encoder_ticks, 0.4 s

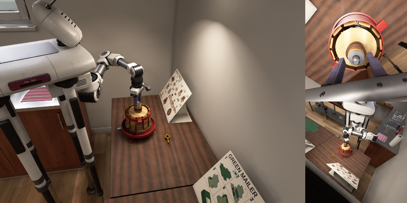R joints -50 101 71 140 69 94 -35, 507 -111 1038, 0 0 -100, -85 -53 0, 52. Torso joints 668. Base. Camera -40 -949 1730, 52 64 -57, 79 -62 2
1478,3192,2856,3645,2829,3113,1655,52,668,0,0,2048

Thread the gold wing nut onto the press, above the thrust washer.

1548,3249,2849,3539,2773,3105,1549,52,668,0,0,2048
